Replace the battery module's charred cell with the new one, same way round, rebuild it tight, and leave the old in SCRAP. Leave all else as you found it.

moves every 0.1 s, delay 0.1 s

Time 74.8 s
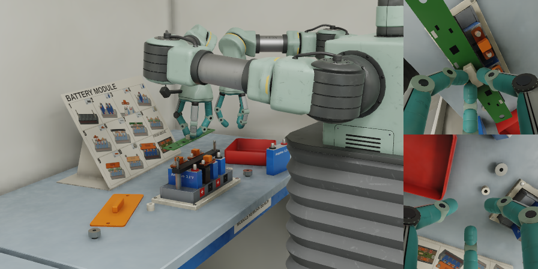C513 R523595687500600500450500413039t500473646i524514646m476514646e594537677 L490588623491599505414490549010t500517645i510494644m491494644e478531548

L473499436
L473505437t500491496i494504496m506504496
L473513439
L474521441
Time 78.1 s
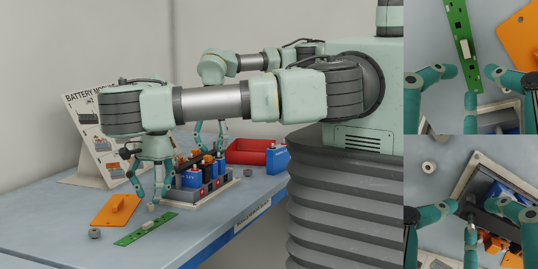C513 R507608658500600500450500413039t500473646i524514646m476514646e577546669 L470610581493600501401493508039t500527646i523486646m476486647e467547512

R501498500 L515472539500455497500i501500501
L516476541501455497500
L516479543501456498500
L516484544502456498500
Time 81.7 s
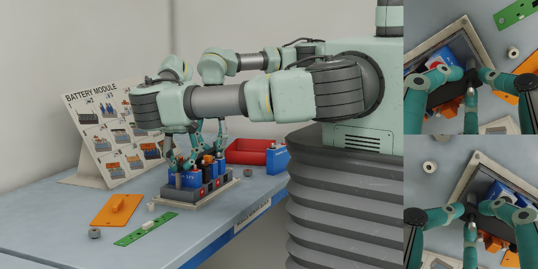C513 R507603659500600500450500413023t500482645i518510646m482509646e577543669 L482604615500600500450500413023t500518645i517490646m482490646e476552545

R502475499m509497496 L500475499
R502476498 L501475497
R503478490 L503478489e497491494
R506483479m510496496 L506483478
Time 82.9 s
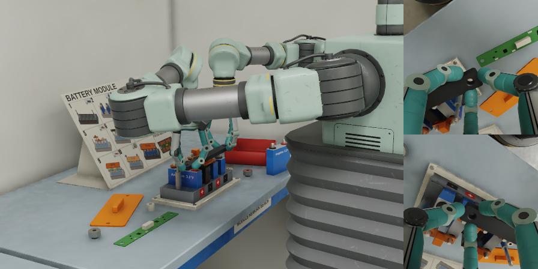C513 R515602629499600500450500413023t500483645i518510646m482510646e574547667 L490603586500600501451500413023t500518645i517490646m482490646e469556520

R511534465 L511533465
R510538469 L509536470
R508540476 L507539476i488505495
R506540483 L505538484
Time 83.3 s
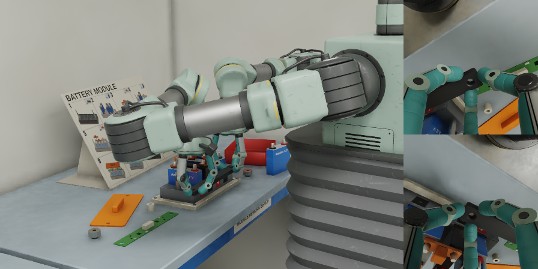C513 R518616618500600500450500413023t500483645i517510646m482510646e572557664 L493616575500600500451500413023t500518645i517490646m482490646e470565509

R504533491i490496496 L504532491
R503525496 L503525496
R502519499 L502519499
R502516500 L501515500
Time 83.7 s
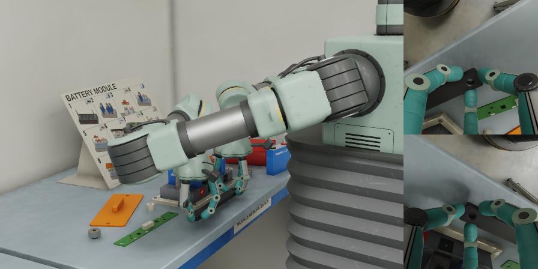C513 R519626616500600500450500413023t500483645i518510646m482510646e572564662 L494627572500600500450500413023t500518645i517490646m482490646e471571506

R502510500 L501509500t500496498
hold
Li488504495
Lm512504495
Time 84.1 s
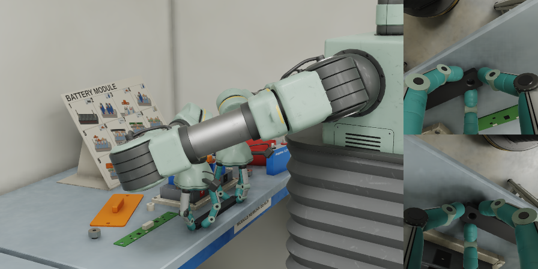C513 R519629616500600500450500413023t500483645i518510646m482510646e572566662 L494629572500600500450500413023t500518645i517490646m482490646e472573506

R501499500
Rt500502499i492497497m508497497 Lt500497499i491503496m509503496
Rt500501500i497499499m503499499 Lt500499500i497501499m503501499
Rt500499500i501500500m499500500 Lt500501500i501500500m499500500
Rt500498500i502501500m498501500 Lt500502500i502499500m498499500
Rt500497500i503502500m497502500 Lt500503500i503498500m497498500
Rt500496500i503502500m497502500 Lt500504500i504498500m497498500
Rt500494501i504502500m497502500 Lt500505500i506496500m495497500
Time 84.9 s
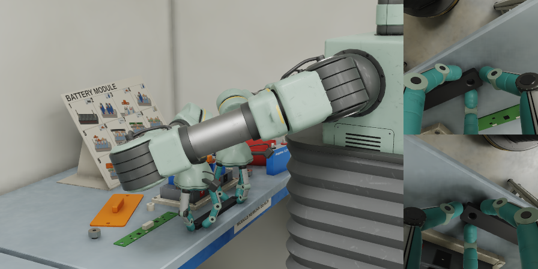C513 R519629616500600500450500413030t500479645i521512646m479512646e572566662 L494629572500600500451500413029t500522646i520489646m479489646e472573506

Rt500494501i503502500m497502500 Lt500505501i506496501m495496501
Lt500504501i505496501m495496501
Rt500497501 Li504497501m496497501
Lt500502501
hold
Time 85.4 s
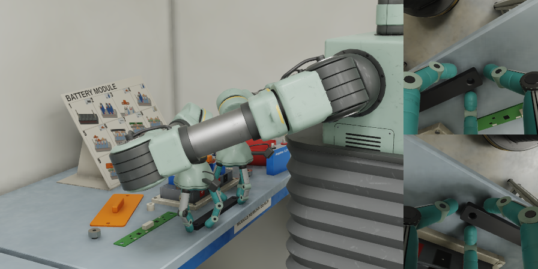C513 R519629616500600500450500413039t500472647i524514646m476514646e572566662 L494629572500600500451500413042t500528647i526485646m474485646e472573506

Lt500502500i502499501m498499501
Lt500502500i501500501
R501498499 L501499500m499500501
R501492500 L501493500t500498500i499501500m501501500
R501484500500499500500 L501485500500501500500t500494499i494504498m506504498
R501477501500495500500 L501478500500506500500t500491497i489506496m511506496
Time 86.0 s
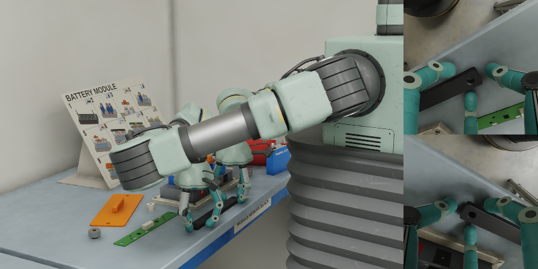C513 R519627616500600500451500413039t500472647i524514646m476514646e572565662 L494627572500600500450500413039t500526646i524486646m476486646e472572506

R500473501500488500500 L500476500500514500500t500502500i500500501m500500501
R499470502500476500500 L499474501500525500500i504498502m496498502
R497468504500466500500 L498472501500535500500i505497502m495497502
R495467506500459500500 L496470502500541500500
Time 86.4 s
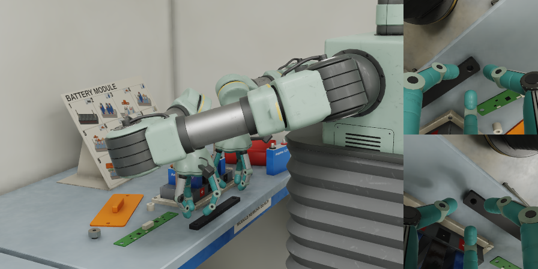C513 R518617616500600500474500403039t500472647i524514646m476514646e571556663 L493618573500600500429500429038t500528646i523487647m477487647e469564507

R492467509500457500500 L495470502500543500500
R490469511500457500500 L493470504500543500500
R487470513500457500500 L492471504500544500500
R485473515500456500500 L490472505500544500500
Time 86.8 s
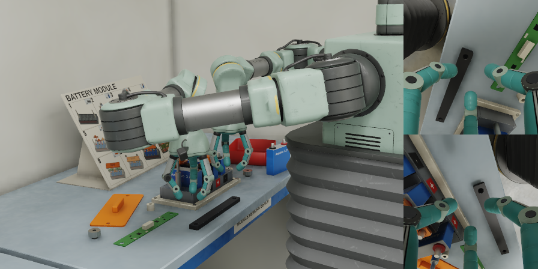C513 R514606620500600500527500404039t500472647i524514646m476514646e570543664 L491608574500600500403500476040t500528646i524486647m476486647e467552508

R483475518500456500500 L488473505500543500500
R482479520500456500500 L487474506500542500500
R480483521500458500500 L488476506500540500500
R480492521500465500500 L490480505500533501500
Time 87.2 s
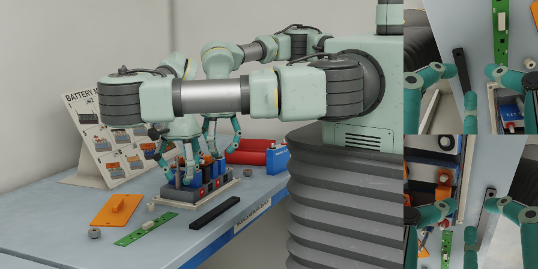C513 R507598627500600500573500432039t500472647i524514646m476514646e568533662 L486599576501600500404501528040t500528646i524486647m476486647e467542508

R481501520500474500500 L492485504500525501500
R488510514500486500500 L496491502500514500500
R494515507 L499496501
R500518501501499501500
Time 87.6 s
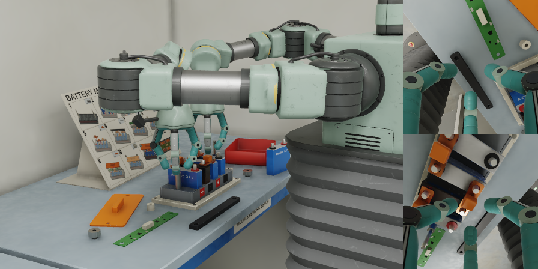C513 R502601633501600499587499450039t500472647i524514646m476514646e566534661 L483596577501600500413501550040t500528646i524486647m476486647e467538509

R501516500
R502511499
hold
hold
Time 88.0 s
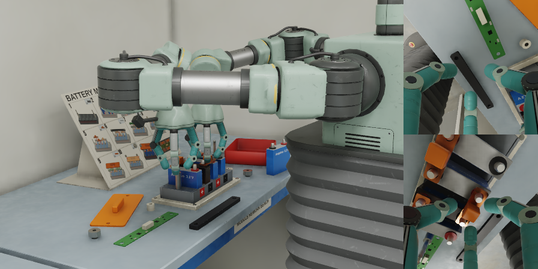C513 R502606633500600500587500450039t500472647i524514646m476514646e566537661 L483596577501600500413500549040t500528646i524486647m476486647e467538509

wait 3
R502499501 L502498501
hold
hold
L502499501
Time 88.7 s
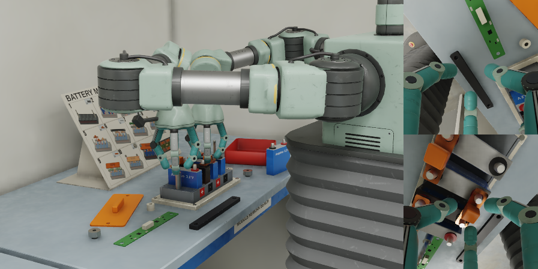C513 R502606633500600500587500450039t500472647i524514646m476514646e566537661 L483596577501600500413500549040t500528646i524486647m476486647e467538509

hold
hold
hold
R502498499500499500500t500508500i493496500m507497500
R503498499t500512500i490494500m510495500
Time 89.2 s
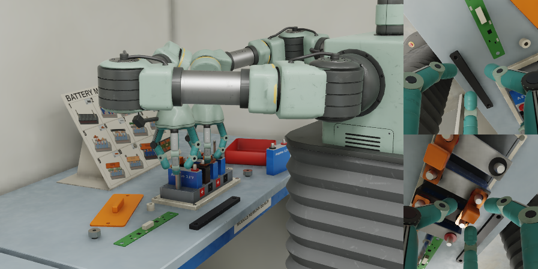C513 R502606633500600500587500451032t500477647i521512647m479512646e566537661 L483596577500600500413500549040t500528646i524486647m476486647e467538509

Rt500512500i490494500m510495500
Rt500508500i490494500m510494500
Rt500500499i495497500m499500500
Rt500504497i496498497m504498497
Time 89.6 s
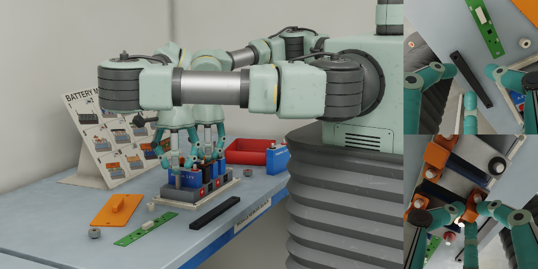C513 R502606633500600500587500451019t500483648i515508648m484509648e566536661 L483596577501600500413500549040t500528646i524486647m476486647e467538509

Rt500507496i493497495m507496495
Rt500505498i496499497m506497497
hold
R502496499i495498498 L501498502t500498500i499501500m502501500
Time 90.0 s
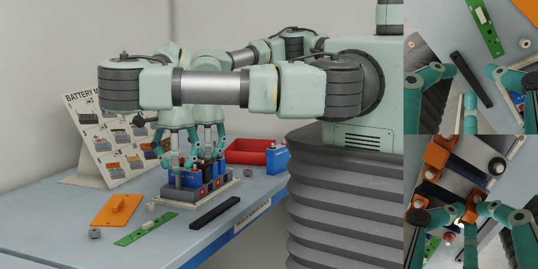C513 R502606633500600500587500451018t500484646i515508647m484509646e566537661 L483596577501600500413501549039t500528646i524486647m476486647e467538509

R502488499t500504499 L501497513t500497499i495503498m505503498
R504480499 L501495528t500498500i499501500m501501500
R513476500 L501494546t500498500i496502499m504502499
R525481501 L501494559t500502501i501499501m499499501
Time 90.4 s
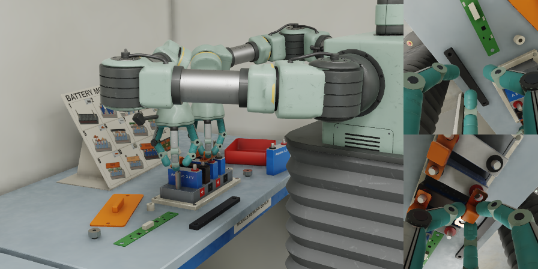C513 R503601632500600500587500451018t500484647i515508647m484509646e567533661 L483595586501600500413501549033t500525646i521488646m479488646e467537517

R542496502 L501494567t500501501
R554512502 L501496569
R559528501 L500498569
R555538501 L500502568m499500500
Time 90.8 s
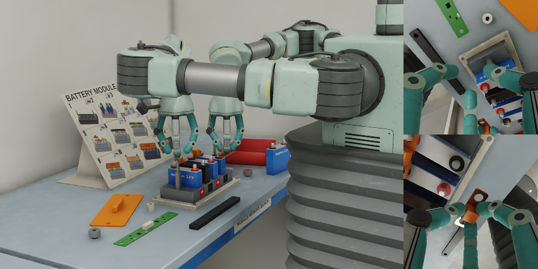C513 R520603633500600500587501451018t500484647i515508647m484509646e579534670 L483594610501600499413501549035t500526647i522487647m478487647e474535541

R543546500 L500509561
R530548499499501500500 L500516551
R516540499 L499521531
R507530499 L499521514
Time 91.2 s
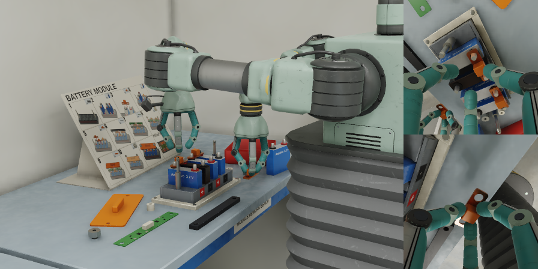C513 R532620633500600499587500450018t500484647i515508647m484509646e587546674 L483599630501600499413501549036t500526647i522487647m477487647e484538560

R502521498 L499520501
R501517497 L500518498
R500511498i495497497m506499498 L500511498
hold
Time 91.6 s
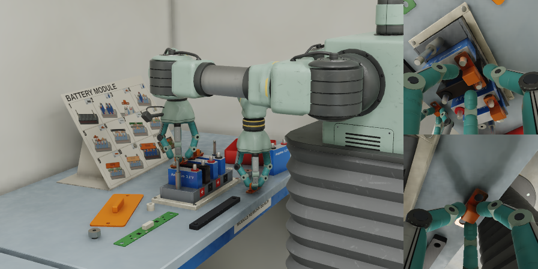C513 R533627633500600499587500450018t500484647i515508647m484509646e588550674 L483605631501600500413501549036t500526647i522487647m477487647e485542560

hold
hold
hold
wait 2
R500499498 L500499497
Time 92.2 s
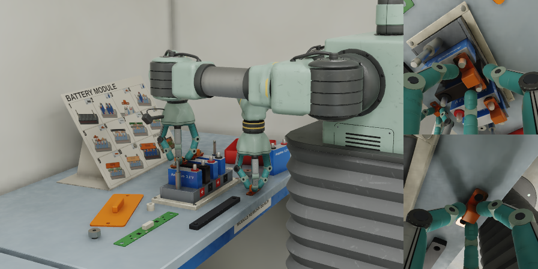C513 R533627633500600499587500450018t500484646i515508646m485510646e588551674 L483606631500600500413500549036t500526647i522487647m477487647e485543560

Rt500503499i494498498m505497498 L500498496
R500499498
R500498498
hold
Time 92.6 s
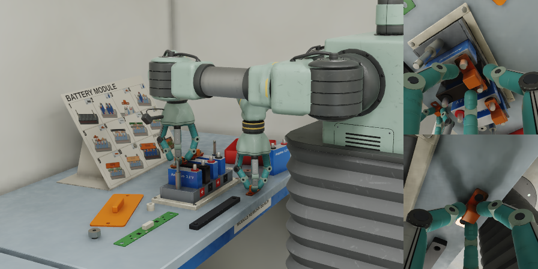C513 R532628633500600499587500450018t500484647i515508647m484509646e587551674 L483605631500600500413500549036t500526647i522487647m477487647e484542560

hold
hold
L501499499t500491500i493505500m508504500
L502500500t500487500i489506500m511506500
L502500500500501500500t500487500i489507500m511506500
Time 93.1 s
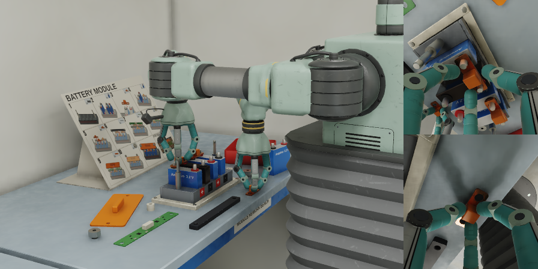C513 R532627633500600499587500450018t500484647i515508647m484509646e587551674 L483606631500600500413500549023t500519647i517490647m483490647e484542560

Lt500497498i496502498m504502498
Lt500496497i493504496m507504496
Li493504495m507504495
Li493503496m507503496
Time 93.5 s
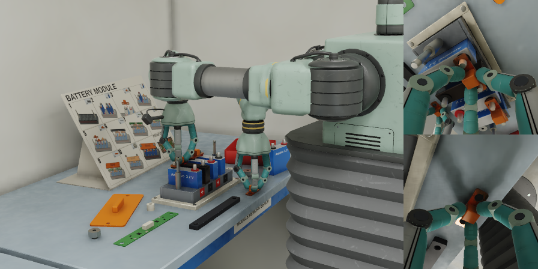C513 R532627633500600499587500450018t500484647i515508647m484509646e587551674 L483606631500600500413501550017t500516646i515492647m485492647e485543560

hold
hold
Rt500501500i497499499m503499499 L501488498
Rt500499500i499500500m501500500 L501478497
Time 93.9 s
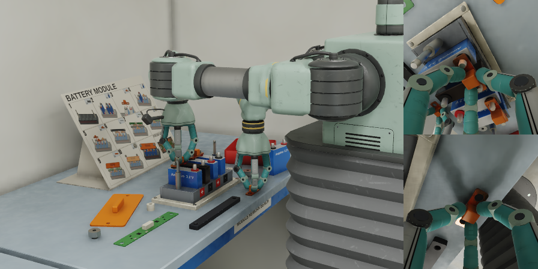C513 R532627633500600499587500450019t500484647i515509647m484510647e587551674 L483604631500600500413500550017t500516646i515492646m485492646e485542560

Rt500499500i501501500m499501500 L500468494e499484498
Rt500497500i502501500m497501500 L500467488e496485493
Rt500496500i503502500m497502500 L499468472
Rt500491500i507504500m493504500 L498473454
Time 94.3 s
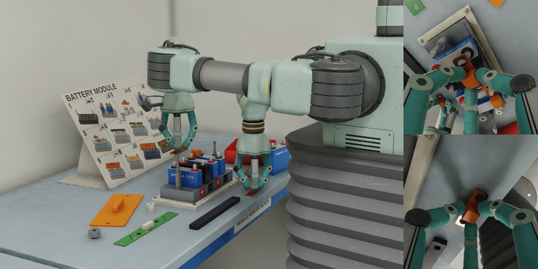C513 R533628633500600499587500450026t500480647i518510647m481511647e587551674 L483593625500600500413500550017t500516646i515492646m485492646e482536556

R500494499t500484500i513508500m487508500 L497484440
R500490498t500479500i519511500m481511500 L497496434
R500487498501500500500t500476500i522513500m478513500 L498508432
R500486499501501500500t500475500i524513500m476513500 L498514433
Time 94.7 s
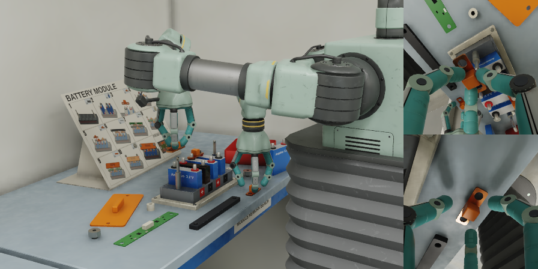C513 R532625633500600500587500450068t500458647i535520647m463521647e587550674 L481591605500600500413500550017t500516646i515492646m485492646e472535535

R500485499501504500500t500474499i524514499m476514499 L498520435
R499483499501506501500t500480499i518510499 L498523437
R498481499501509502500m491505499 L499527439
R497480500501512502500 L499531440
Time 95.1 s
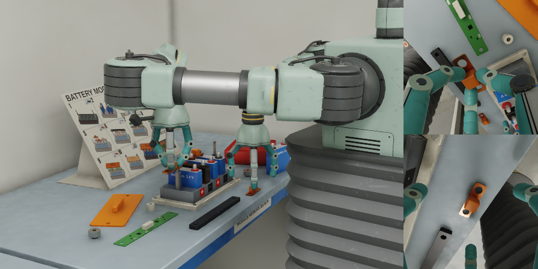C513 R531619633498600501582502443122t500431646i560534647m440535646e587547674 L480601580500600500413500550017t500516646i515492646m485492646e467540513

R495479500502516502500 L499535443
R493479500502519503500 L499538448
R491479500503521503500 L499541458
R491480501504522503500 L500540468
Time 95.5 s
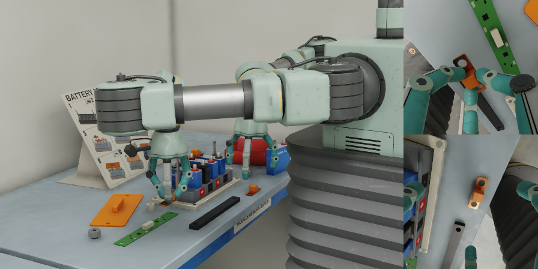C513 R529611633496600505566506426123t500430646i560535647m440535646e586544674 L479616562500600500413500550017t500516646i515492646m485492646e467548495

R489480501504522503500 L501534482
R488481501504522503500 L501526491
R487482501504522503500 L501520498
R486482502504522502500 L501516500
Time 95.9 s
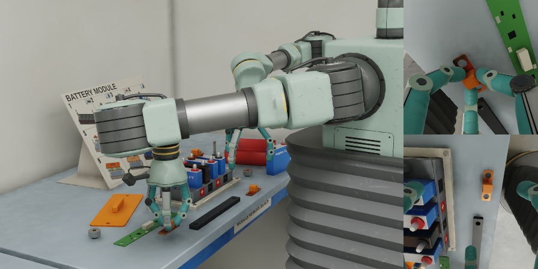C513 R524606634495599510546512412123t500430646i560535647m440535646e582540672 L479625559501600500413501550017t500516646i515492646m485492646e468554490

R485482501504522502500 L501509500
R484483501505522502500 L501503500
R484485501505522502500 L501499500
R483486501505522501500
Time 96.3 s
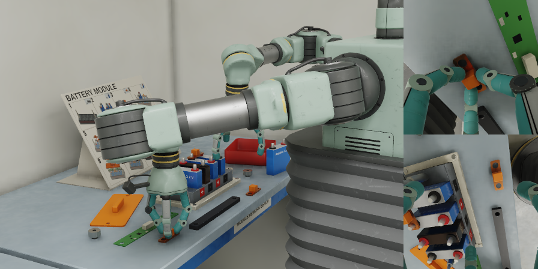C513 R518600634496598517520518404123t500430646i560535647m440535646e576536668 L479628559501600500413501550017t500516646i515492646m485492646e469556490

R482486502505522500500 Li493502497m507502497
R481487502505522500500
R481488502505522500500
R481489502505522500500
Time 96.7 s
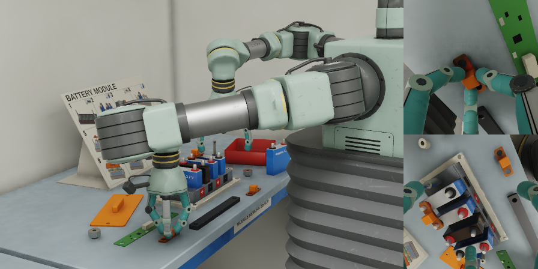C513 R511596635502597523493523403123t500430646i560535647m440535646e568533662 L479628559501600500413501550017t500516646i515492646m485491646e469556490

R481490502505522500500
R481490502505522500500
R480492502504521499500
R480493502504519499500
